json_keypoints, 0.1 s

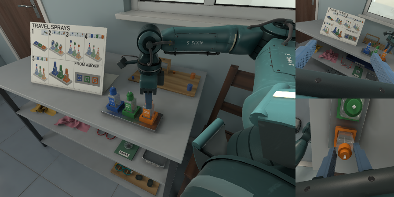R 373 -307 104, 1 0 -100, 72 -70 1, 35. L 342 312 283, 71 -70 -7, -70 -71 3, 110. Base. Head -41 40. Camera 93 -56 432, 58 -50 -64, -66 -75 0
{"right": {"points": [372.0, -306.3, 224.0, 352.8, -287.4, 103.8, 392.5, -325.9, 104.2]}, "left": {"points": [257.4, 396.8, 291.7, 296.6, 266.2, 285.4, 388.0, 358.6, 281.3]}, "base": [0.0, 0.0, 0.000], "head": [-0.721, 0.699]}

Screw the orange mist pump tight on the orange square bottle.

{"right": {"points": [371.9, -306.7, 224.0, 346.2, -298.6, 103.8, 399.1, -314.9, 104.2]}, "left": {"points": [257.5, 396.7, 291.9, 296.7, 266.1, 285.6, 388.1, 358.5, 281.4]}, "base": [0.0, 0.1, 0.000]}
